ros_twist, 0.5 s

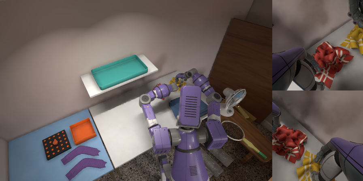R 721 -129 122, 1 0 -100, 82 58 1, 25, tips 15 29 123, 21 67 125, 4 70 125, -12 71 122. L 627 25 87, 1 1 -100, -90 -44 -1, 28, tips 15 -26 124, 21 -68 125, 4 -69 125, -12 -71 122. Base. Camera -429 367 1329, 67 -4 -74, -9 -99 -3

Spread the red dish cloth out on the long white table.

right_twist: {linear: {x: -0.001, y: 0.013, z: -0.014}, angular: {x: 0.00, y: 0.01, z: 0.04}}
right_gripper: {position: 0.031}
right_thumb: {thumb_x: -0.002, thumb_y: -0.039, thumb_z: 0.011}
right_index: {index_x: 0.002, index_y: 0.023, index_z: 0.004}
right_middle: {middle_x: 0.000, middle_y: 0.011, middle_z: 0.003}
right_ring: {ring_x: 0.000, ring_y: 0.000, ring_z: 0.000}
left_twist: {linear: {x: -0.007, y: 0.008, z: -0.021}, angular: {x: -0.02, y: 0.01, z: 0.09}}
left_gripper: {position: 0.031}
left_thumb: {thumb_x: 0.000, thumb_y: 0.000, thumb_z: 0.000}
left_index: {index_x: 0.000, index_y: 0.000, index_z: 0.000}
left_middle: {middle_x: 0.000, middle_y: 0.000, middle_z: 0.000}
left_ring: {ring_x: 0.000, ring_y: 0.000, ring_z: 0.000}
cmd_vel: {linear: {x: 0.000, y: 0.000}, angular: {z: 0.000}}
